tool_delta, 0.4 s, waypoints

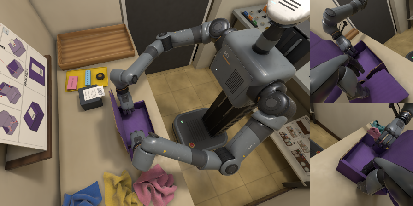R -118 821 426, -5 98 17, 29 18 -94, 4, tips 16 39 123, 25 59 124, 6 60 124, -14 60 120. L -42 788 212, -2 100 4, 33 4 -94, 42, tips 16 -14 124, 26 -73 125, 6 -73 125, -15 -73 121. Base. Camera 857, 3 87 49, 100 -4 0

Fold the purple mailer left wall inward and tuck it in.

R500500500500500500496t505528486i499484494m500495498r500496499 L506519442521500500515t501504500i501490500m500490500r499491500 B500500500
